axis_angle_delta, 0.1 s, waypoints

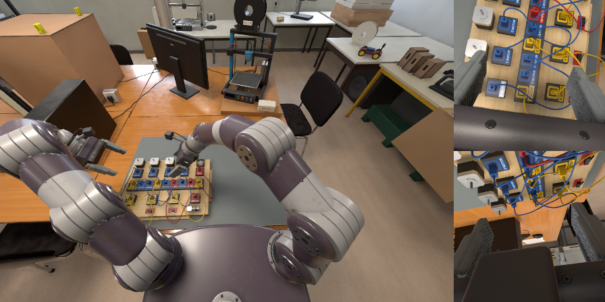R 390 201 212, 0 63 -77, -100 1 0, 94. L 393 426 234, 2 -63 -77, -100 -1 -2, 94. Base. Camera 17 0 764, 62 -2 -79, -3 -100 0

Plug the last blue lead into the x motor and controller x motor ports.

right position: 0.0 -2.8 1.6; rotation: 0.74 0.61 0.29 0.5
left position: 0.0 0.0 -0.1; rotation: -0.69 0.15 -0.70 0.9
base: 0.0 0.0 0.0
